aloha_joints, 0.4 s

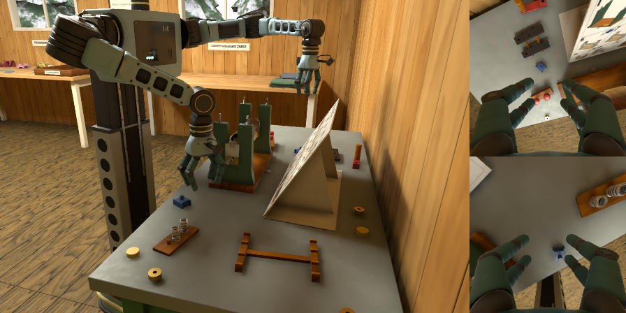R joints 89 48 -116 98 -94 63 -16, 464 -221 97, 0 0 -100, -38 -92 0, 54, tips 19 -35 130, 19 35 131, -19 35 131, -19 -35 131. L joints 102 50 -104 76 -82 87 -71, 553 338 270, 0 0 -100, -10 -100 0, 41, tips 18 29 131, 19 -28 130, -19 -28 131, -19 29 131. Torso joints 761. Base. Camera 958 -882 481, -48 80 -36, 86 51 1
[1.778, 0.880, -1.815, 1.327, -1.433, 1.525, -1.242, 0.37, 0.018, 0.029, 0.131, 0.019, -0.028, 0.130, -0.019, -0.028, 0.131, -0.019, 0.029, 0.131, 1.559, 0.838, -2.033, 1.718, -1.648, 1.099, -0.280, 0.48, 0.019, -0.035, 0.130, 0.019, 0.035, 0.131, -0.019, 0.035, 0.131, -0.019, -0.035, 0.131, 0.761, 0.000, 0.000, 0.000]

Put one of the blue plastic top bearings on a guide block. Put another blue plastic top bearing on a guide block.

[1.751, 0.892, -1.825, 1.336, -1.444, 1.490, -1.193, 0.43, 0.018, 0.033, 0.131, 0.019, -0.033, 0.130, -0.019, -0.033, 0.131, -0.019, 0.033, 0.131, 1.563, 0.874, -2.050, 1.791, -1.685, 1.094, -0.270, 0.44, 0.019, -0.032, 0.130, 0.019, 0.031, 0.131, -0.019, 0.031, 0.131, -0.019, -0.031, 0.131, 0.761, 0.000, 0.000, 0.000]
